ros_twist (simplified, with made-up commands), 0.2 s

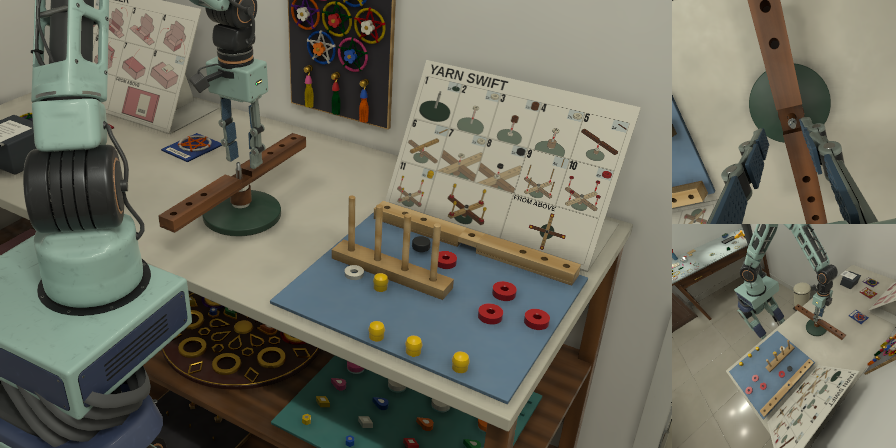R 511 103 924, 1 0 -100, 3 100 0, 44. Base. Camera -554 -721 1610, 73 43 -54, 50 -86 0

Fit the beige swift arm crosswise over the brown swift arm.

twist: {linear: {x: 0.059, y: -0.197, z: 0.022}, angular: {x: -0.02, y: 0.02, z: 0.59}}
gripper: {position: 0.044}
cmd_vel: {linear: {x: 0.000, y: 0.000}, angular: {z: 0.00}}
